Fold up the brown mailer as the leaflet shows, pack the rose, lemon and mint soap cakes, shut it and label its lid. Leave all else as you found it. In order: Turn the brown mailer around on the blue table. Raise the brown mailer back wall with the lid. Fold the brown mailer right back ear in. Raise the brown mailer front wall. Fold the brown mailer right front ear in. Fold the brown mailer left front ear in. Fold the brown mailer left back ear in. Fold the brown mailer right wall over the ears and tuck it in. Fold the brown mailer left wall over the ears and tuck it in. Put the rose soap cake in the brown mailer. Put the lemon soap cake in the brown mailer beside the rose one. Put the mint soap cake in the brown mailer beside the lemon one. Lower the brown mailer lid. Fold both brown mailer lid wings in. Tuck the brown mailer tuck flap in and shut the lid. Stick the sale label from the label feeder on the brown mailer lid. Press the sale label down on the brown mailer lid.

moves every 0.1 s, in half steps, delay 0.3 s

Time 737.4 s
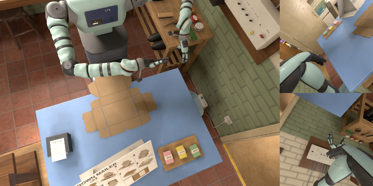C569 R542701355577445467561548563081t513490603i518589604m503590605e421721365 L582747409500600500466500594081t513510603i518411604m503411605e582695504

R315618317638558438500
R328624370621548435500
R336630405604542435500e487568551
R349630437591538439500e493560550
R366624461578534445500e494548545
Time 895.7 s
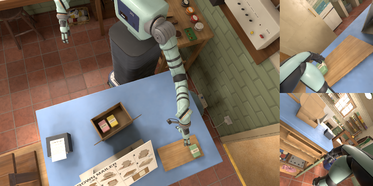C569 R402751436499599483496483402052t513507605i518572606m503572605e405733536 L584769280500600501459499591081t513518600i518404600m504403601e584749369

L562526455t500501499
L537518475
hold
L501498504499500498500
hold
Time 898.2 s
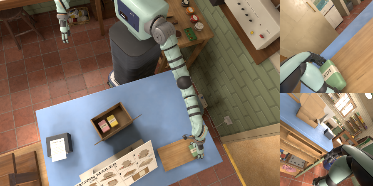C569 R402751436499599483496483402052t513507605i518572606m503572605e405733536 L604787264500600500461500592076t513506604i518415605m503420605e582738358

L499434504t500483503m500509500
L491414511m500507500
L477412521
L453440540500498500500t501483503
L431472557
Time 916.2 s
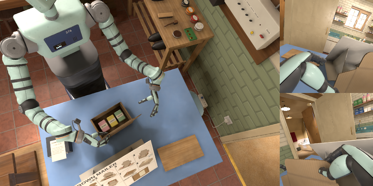C569 R473733281579546541554479418000t513532604i517544605m503542603e367743320 L525747319433547443434497575081t512510603i518411604m503410605e494757412

R502510506448498479500
R500518506447498482500
R500526508447494482500t498514495m499500500
R502532508446494484500t495512495
R502540508446494484500t492509496
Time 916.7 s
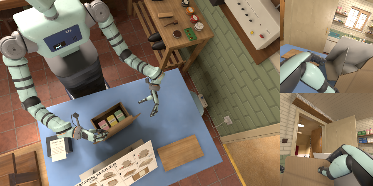C569 R472734284588543522546436439000t518533604i516544606m504540603e366753328 L524747319433547443434497575081t512510603i518411604m503410605e494757412

R504546507448490484500t495509496e545518535
R504548505449490481500t496508497m501496498e543504521
R500544506457490481500t498505498i500486495m501496498
R491518513484496496500t499500500i501494498m500498499
R480488518516504512500t499496501i500497499m499502500e452516499
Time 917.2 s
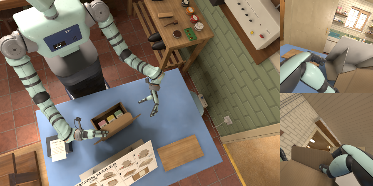C569 R471742285594534509535408482000t518540601i516550607m503544605e377759337 L524747319433547443434497575081t512510603i518411604m503410605e494757412

R464466519538508516500t498495502i500497500m499503501e413512485
R445448518548508516500t498498501m500502501e391494468 Lt500498501i500502501m500503500
R429438514552508514500t499500500i500500499m500502501 Li500501501m500501500
R426442502552508514500t499500499i500502500m500503500 Lt500493502i500504501m500502500
R437480476552508516500t498490500i500510498m500510500 Lt500496501i500504501m500504500
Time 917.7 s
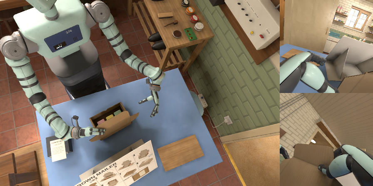C569 R464738288591540512541415467000t518535603i515550607m503545605e361760335 L525747318433547443434497575081t512510603i518411604m503411605e494757412

R449518452553510518500t497493501i501505498m500504500 Lt500493500i500508500m500507500
R458536441551512519500t496489502i501505499m500507501 Lt500491500i500505500m500512500
R465538441549512519500t497492502i502501500 Lt500495500i500505500m500512500
R480534450550510521500t498488501i501505500m500509500 L501498502t500493500i500504500m500510500
R496530457550510521500t499495500i501500500m501503500 Li500507500
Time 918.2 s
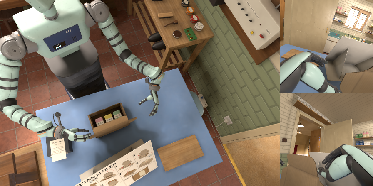C569 R447737280586546524547450428014t515528603i516556605m503552605e337742322 L524747319433547443434497575068t513500605i518420605m503419605e494757412

R512530463550512521500t499492500i500505500m501507500 Lt500490500i500511500m500505500
R520526469546512522500t499492500i500506500m500507500 Lt500492500i500510500m500505500
R514514484527508515500t499495500 Lt500498500i500504500m500505500
Lt500497500i500503500
R499496502 Li500503500
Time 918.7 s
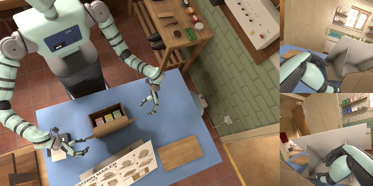C569 R447746268579547538544499410034t513515604i517562605m504562605e341731314 L525747319433547443434497575046t513490605i518432606m503431605e494757412

Lt501492499i500507499m500502499
Lt500500499i500501500m500501500
R501496502500500500500 Lt500501500i500498500
R482496516500508500500 L490502494500504500500t500501500i500498500m500501500
R447496542498522499500e422488518 L474508480500510500500t500499500
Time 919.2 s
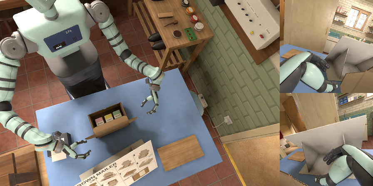C569 R448747267579547539543503410039t513513604i517565605m503565605e342730313 L524747319433547443434497575036t513484604i518438605m503435605e494757412

R445502557498524499500t500503500i500498500m500499500 L459510472498514499500i500501500e498492486
R482512555499518498500t501508499i500495499m500497499 L452512470498514499500t500494500i500504500m500502500e506490492
R520520540499512498500t500504500i500496500m500496500 L456514469499514498500t500498500i500502500e507488490
R542524523t500504500i500497500m500498500 L462516467498516501500t500498500m500501500
R539520512t500500501i500499500 L472512475498512501500t500494499i500504500m500503500
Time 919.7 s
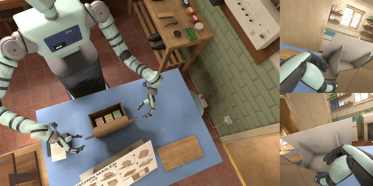C569 R440748277584547525528501404035t513516604i517563605m503564605e329732319 L516750313428547449441498581035t513484604i518437605m503436605e494756410

R519506507t500503500i500495500m500495500 L487504489t500496500m500505500
Rt500504500 L494496502t500496500i500505500
R495496505t500505500i500496500m500495500 Lt500497500i500505500m500505500
Ri500495500m500495500 Lt500497500i500505500m500505500
Rt500504500m500495500 Lt500497500i500505500m500505500
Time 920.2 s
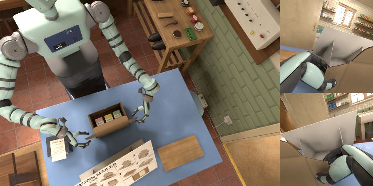C569 R447753279585547524526501403025t513521604i517557605m503558605e335739320 L510753307424547455448499586024t513479604i518442605m504442605e493754407

Rt500504500i500495500m500495500 Lt499497500i500505500m500505500
Rt500504500i500495500m500495500 Lt499497500i500505500m500505500
Rt499504500i500495500m500495500 Lt500497500i500505500m500505500
Rt499505500i500495500m500495500 Lt500496500i500505500m500505500
Rt500505500i500495500m500495500 Lt500496500i500505500m500505500
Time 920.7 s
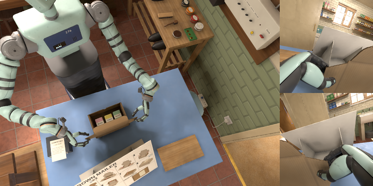C569 R446753280585547524526501403012t513527605i517551605m503551605e335739320 L510753307424547455448499585013t513474604i518450605m504449605e493754407

Rt500505500i500495500m500495500 Lt500496500i500506500m500505500
Rt500505500i500495500m500495500 Lt500496501m500505500
Rt500504499i500497499m500499499 Lt500496500m500500499
Rt501510496i500494497m501497498 Lt500498499i500504499m500502499
Rt502516493i499491496m501496497 Lt501492496i499507497m500504498
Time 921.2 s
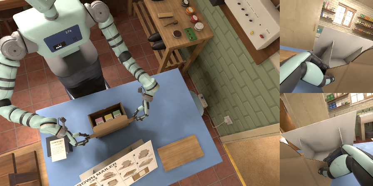C569 R446753280585547523526501403001t513531605i517544606m503545606e335739320 L510753308424547455448499585001t513469605i518456606m503456606e493754407

Rt502518493i499492496 Lt501486494i499511495m500506497
Rt502518493i499493496 Lt502484493i499511495
R500498508500510500500t502517493i500493496 L498498507500490500500t502484494e499510513
R497498518498530501500i500493496 L494496514502468499500t502485494e490532538
R495498526498546501500 L488496522502454499500m501505498e479544550
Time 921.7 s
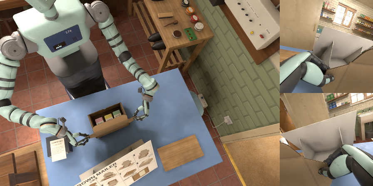C569 R446753280585547524526501403000t512531605i517542605m504543605e335739320 L510753308424547455448499585000t513468604i519458605m503457605e493754407

R497498532498552501500 L482496526498452501500e470544548
R501498533500552500500 L477498523498452501500e465538539
R505498532499552498500 L471498521500450500500m500508496e456532527
R510498535498550499500 L465498516500452500500e448528515
R514498535500546500500 L462498513498458501500e445522505
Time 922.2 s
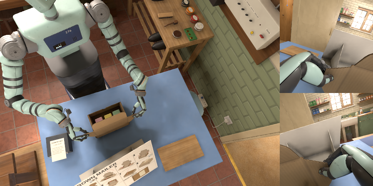C569 R445753285587548490488501401000t512532604i517542605m504544605e344759335 L508753312448548429419499559000t512467603i520459605m504455606e487765419

R518500534500540500500 L461500509498464501500e452516499
R524500533498530501500t503516494i499492496 L461500503500470500500e461510494
R523502531498522499500i499491495m500498499 L461500501500478500500t503487495i496512494e471506494
R523504529498516499500 L463504500498484499500e482504501
R516512535495510497500 L465512510495490497500t503486495i498513495m501505498e495508518
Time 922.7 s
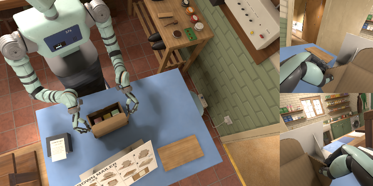C569 R447753292576548456450500413000t514532604i517544606m504543604e365770352 L501753315479548415403499524000t513467603i520457606m502457605e475770421

R506522544493504496500t500514494m500495498 L470524527491496496500e508514543
R497532549490500494500 L474534534488500495500e514514558
R494538545488500493500t500512495m500492497 L478538533488500495500e515510560
R494542539488500493500 L481542530489498497500t501484494m501504497e515506554
R493544533490500494500 L484546525489498497500e507506548
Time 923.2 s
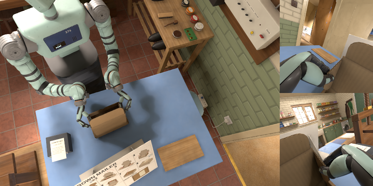C569 R448757301572542445441496419001t514534604i516549606m503548606e366773360 L493757321489541410401504514000t514469604i517456606m503457605e474773430

R491544526490500494500 L489546522489498497500e493508541
R490542517490502493500 L497544519489496497500e481508535
R493532512495504495500t499506498i500492498m500497499 L502536514493496498500e484506523
R496516507499502498500t499500500i500502500m500501500 L502518508
R494506514t500499500i500503500m500502500 Lt500484494m500503499
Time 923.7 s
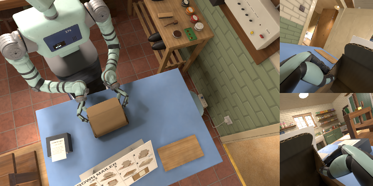C569 R444768308572530437437490423000t514534604i516547606m503546606e358775365 L491767328495530405401510508000t514469604i517456606m504457604e473776443

R486506533t499499499i500504500m500503500
R477506552t499501499i500501500m500501500
R471504560t499501499i500501500m500501500
R460498549t500494501i500506500m500507500 Lt498484494m500501500
R446490528t499487501i501510500m500512500
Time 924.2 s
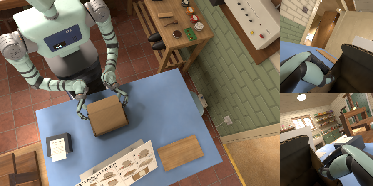C569 R441771315572529437437490423005t514532603i516550606m503548606e354777371 L491769329496528404401511507000t515469604i517457606m503458604e471776444

R448468498503492510500t499492501i501503500m500505500e451496518
R467432464510478528500t499491500i501505499m501506499e473494487
R483410447513466540500t500496500i501501499m501502499e499492444
R491404444514462542500t500494500i500505500m500506500e523490419
R502414456512462542500i500503500m500503500e555488416
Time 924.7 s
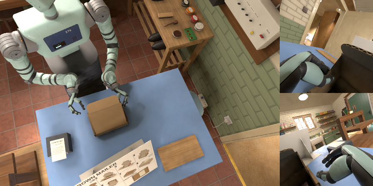C569 R429764318573539444444487418022t513522604i517557606m503556605e343776376 L491769329496528404401510507000t514469604i517457606m503458604e472776444

R522428475512462544500t500496500i500504500m500504500e588484427
R542446494514462544500t500496500i500504500m500504500e605474429 Lt497484494
R558460508516462543500e602460426
R564468513514462544500t500497500i500504500m500504500e600450428
R566470515515462546500e601442438
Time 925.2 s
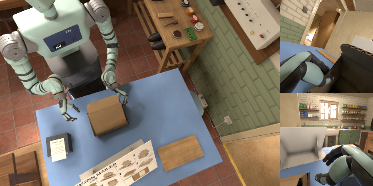C569 R433745309565573478484484403035t513515604i518563605m504563605e360772355 L491769329496528404401510507000t514469604i517457606m503458604e472776444

R571478515515462546500t500497500i500503500m500503500e596438450
R575488516514462544500i500502500m500502500e579432455
R576506512513464540500t500497500i500503500m500503500e552432450
R573526508512468536500m500502500e530432446
R551528504509478524500e515450458
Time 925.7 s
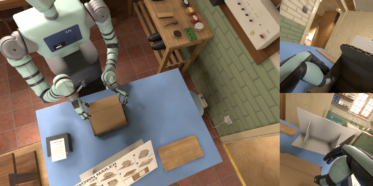C569 R451740314530595508524500403043t512511604i518567605m503568605e386756339 L491769329496529404401510507000t513469604i517457606m503458604e471776444

R521514500505490509500e503478481
hold
hold
hold
hold
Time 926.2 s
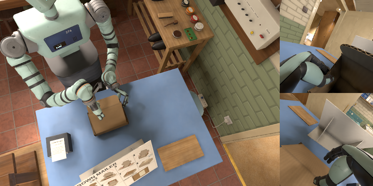C569 R462744315509598517539512409047t512510604i518570605m503569605e391745330 L491769329496528404401510507000t513469604i517457606m503458605e471776444

R499498502
Lt496484493
R499498502
hold
Lm500500501
hold
R493502512484504494500e480508495
R486512531456508483500e453526497
R484520538453506480500
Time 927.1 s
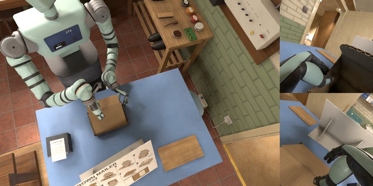C569 R462745315510598517539512409047t512510604i518570605m503569605e390745330 L491769329496529404401510507000t513469604i517457606m503458605e472776444

R489526528 Lm500501499
R496528514493500498500
R499524504493500498500t500498500
R500520500486500496500
R500520500479500493500t500498500
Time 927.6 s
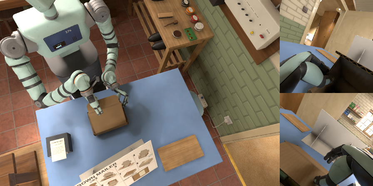C569 R460750321521597489535483408046t513511604i518570605m503569605e381751330 L491770329496529404401510507000t512470604i517457606m503457605e471776444

R501522496481500493500
R503524489490500494500t500499501
R504522484500500500500
R507520479507500504500
R508518477517500508500e501484487
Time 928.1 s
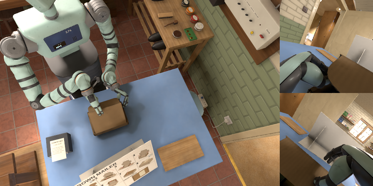C569 R460756320526594477534468411048t513509604i518570605m503569605e375750328 L491770329496529404401510507000t511470604i517457606m503458605e472776444

R507518475526500509500t500502500e507484488
R506514477530500510500e512488492
R505512482532500512500t500505500e515488496 Lt499483494
R504506486526502509500t499507500
R500502494512502505500t499509500
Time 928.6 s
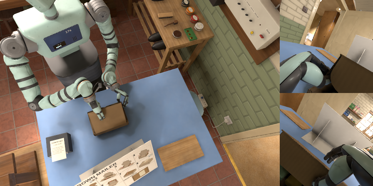C569 R462761315519598494536488407053t513504605i518570605m503569605e377747325 L491770329496529404401510507000t511470604i517457606m503457605e472776444

Rt499510500
R499498498500500500500t500511500
R499498498t500511500
Rt500512500
R498500499498500499500 Lt499491498i500507498m500501500
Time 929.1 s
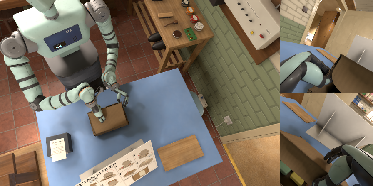C569 R463762314515599506536500407052t512505604i518570605m503569605e379746325 L491770329496529404401510507000t511470604i517457606m503457605e471776444

R498504501495502497500t500511499 L500498506t499500500i500499500m500501500
R499504502493502498500t500506500i500497500m500498500 L495500518t500501500m500499500
R499504502t500508500i500494500m500496500 L486502537t500501499i500498500m500498499
R498504501498502499500i500494500 L480506555t500498499i500501500m500499500
R498504501498502499500t501505500i500498500m500497500 L480506562t500499499i500499500m500499500e488500561
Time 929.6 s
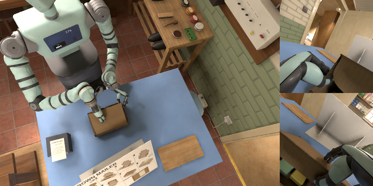C569 R463762314516599502536496407047t512510604i518569605m503570605e378747326 L491770330496529404401510507003t511472605i517456606m503457606e471776445

R497506505493500498500t501503500i500501500m500498500 L495500562t500504500i499493500m500495500e500496560
R496514509484500496500t501502500 L520492557t501511501i500485501m500487500e518490557
R496520509479500493500t500501500i500501500m500498500 L546480539i500487499m500486500e536486540
R494522510476500490500t500501500i500501500m500499500 L565466515t501506500i501490499e553484510
R495524512476502490500i500502500 L572458498t500501500e562484493
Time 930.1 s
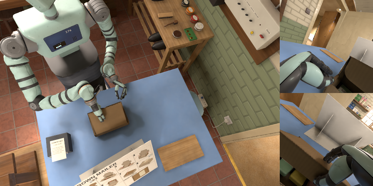C569 R462764315519598494535488407047t513508605i518567605m504570605e376748326 L489771346496529405401510508012t512475604i516451606m503451605e470775462

R494524510477502492500t500505500i500499500m500498500 L574456491e563480488
R494520510477500492500t501508500i500497500m500496500 L557466494i501499500e547482491
R495518512476500490500 L525482499e522492496
R493512512495500497500t500504500i500499500m500498500 Le504500499
R494500508532502512500t500498500i500501500m500500499
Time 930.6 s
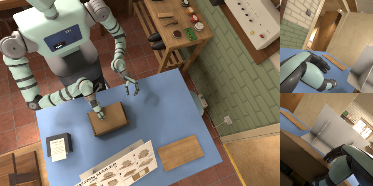C569 R461770317527592472533464413050t512507605i518568606m504571606e371751328 L508762347495529405401510508027t512480605i517441605m503441605e486770462

R495496505549502519500t500498500m500498500e519502509
R498500507542500515500t500499500i500501500m500498500
R498502507528500511500t500498500i500502500m500499500
R496504507521500507500t500497500i500503500m500499500
R496504507514500504500t500496500i500504500m500501500 L498496501
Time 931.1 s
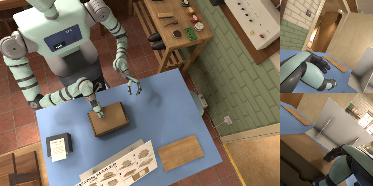C569 R460771320519598492534486407053t512506605i518569606m504575606e373753330 L508761347496529404401510508027t512480605i518441605m503441605e486770462

R497502505507500502500t500498500
hold
hold
R498500501
hold
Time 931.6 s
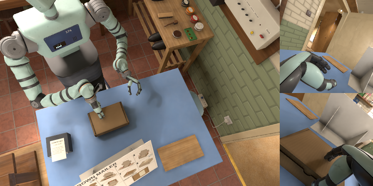C569 R460772322516599503535497406060t512502605i518573606m504578605e375754331 L508761347496529404401510508027t512480605i518441605m503441605e486770462

R498504499505498503500i500501500 L499496498509506493500t501501500i500499500m500499500
R499508496512496505500m499498500 L502496493523520485500
R501510496516496506500t501499500i500504500m499499500 L505496488533528478500i500499500m500499500
R499510498514498506500m499499500 L505496488539530477500t500501500i500499500e604428487
R498506501511500503500 L505494488539530477500t500502500i500498500m500499500e601418482
R498504501 L505494488539530475500
R498490501m500500501 L503494487539532475500t500502500m500498500
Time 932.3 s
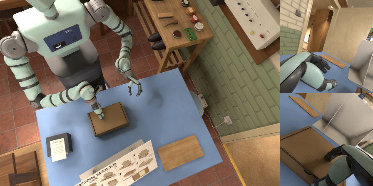C569 R460774321512599512537506407062t512502605i518576606m503577605e375753330 L509761345486548413405519525029t513481605i518440605m503440605e504760460

R496464501 L502494485539532477500i500499500
R493442496 L502494485539530477500t500502500i500499500m500498500
R484436486501502502500e510478483 L501494487539532477500t500501500i500499500
R467448466501502504500t500501500m500499500 L500494485537534477500t500501500i500499500
R446470442502502506500t500506500i500497500m500497500 L497494482535534476500i500499500
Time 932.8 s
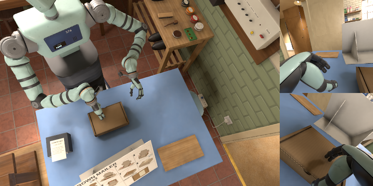C569 R460769321511598515537510408063t513502605i518577606m503577605e377752330 L510762342480579442423524559033t513483605i518438605m503438605e523738451

R434486429504504505500t500499500i500501500m500499500 L494494479533536476500t500501500i500499500m500499500
R431492424504504507500t500505500i500497500m500498500 L492496477531540477500
R432494421502504508500t500501500i500499500 L489496476527542478500
R433492423502504508500t500502500i500499500 L487494475524544481500
R433492425502504508500t500507500i500496500m500496500 L482494474518548484500m500501500
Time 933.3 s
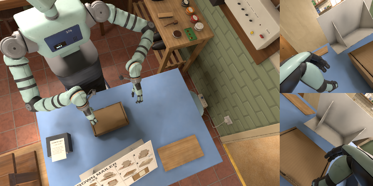C569 R448760307507598517534514407060t513504605i518576606m503575605e368747323 L511763338488597477452514587036t513485605i518437605m503436605e529723438

R434492427502504506500t500499500i500501500m500499500 L479494471513550488500
R433492425502504508500t500504500i500497500m500498500 L474494468508552492500t500497500i500502500
R433492425502504508500t500498500i500499500e473484491 L474494466501554496500t501492499i500504500m500502500
R433492425502504506500i500501500 L472492466498554499500t500498500i500501500m500501500
R433492425502504508500t500504500i500499500m500498500 L472492466498554501500t500494499i500504500m500503500
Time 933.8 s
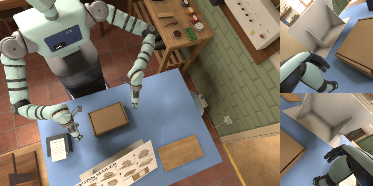C569 R429759286501598520530518406053t513508605i518574606m503572605e355741318 L507762330498600499497501600036t513485605i518436605m503437605e528717424

R434492427502504508500t500501500 L472492466498554501500t500501500i500501500
R433492425502504506500i500499500 L472494466498554499500t500497500i500503500m500501500
R449492444500502506500t500507499i500495500m500496500 L472494466498554499500t500501500i500501500m500502500
R475494476t500500499i500501500m500499500 L472494466498554501500
Rt500506499i500496499m500498499 L479494477498542501500
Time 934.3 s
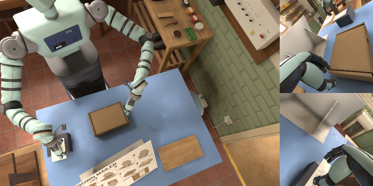C569 R411758264496597523525524406049t513510605i518572606m503570605e348735315 L499761320498600499547502588027t513479604i518441605m503440605e522719411

Rt500496500i500500499m500502500 L490496493
L499496502499504498500
Ri500501500
hold
L501498502
